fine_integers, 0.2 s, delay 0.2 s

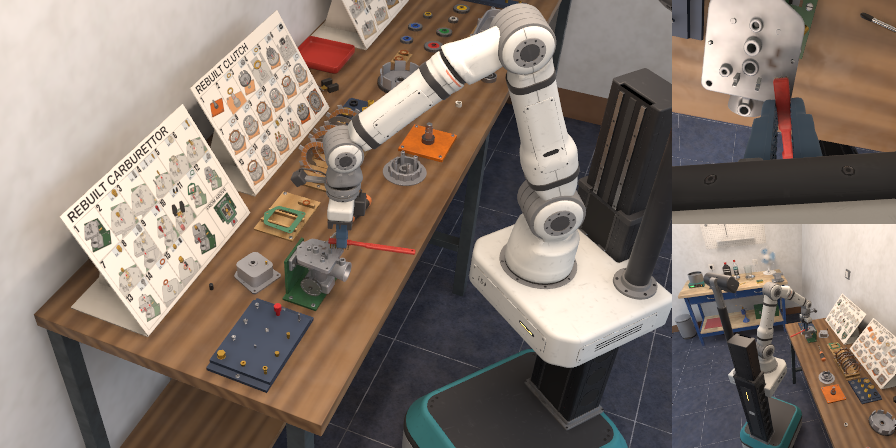R 459 -155 987, 0 0 -100, -57 -82 0, 11. Base. Camera 1066 941 2119, -36 -66 -66, -88 47 0
45920,-15543,98652,-29985,9355,16,1085,0,0,0

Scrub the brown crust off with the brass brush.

48168,-17109,98244,-29948,9351,182,20,-37,0,-1
